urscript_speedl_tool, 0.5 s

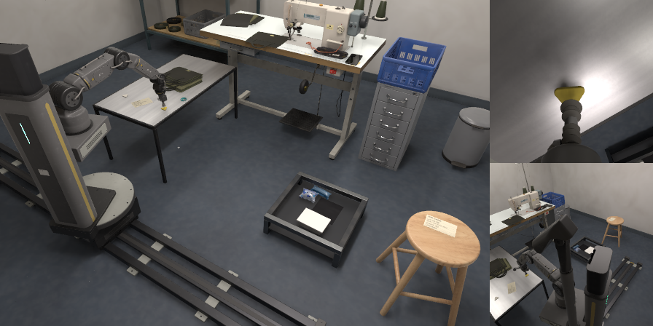R -520 1165 1985, 4 100 6, 79 -7 61, 0. Base. Camera 1191, 0 64 77, 100 0 0

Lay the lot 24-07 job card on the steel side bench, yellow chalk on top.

speedl(in_tool([0.000, -0.001, 0.031, 0.11, -0.04, 0.00]), a=5)
rq_move(255)
set_base([0.000, 0.000, 0.000])
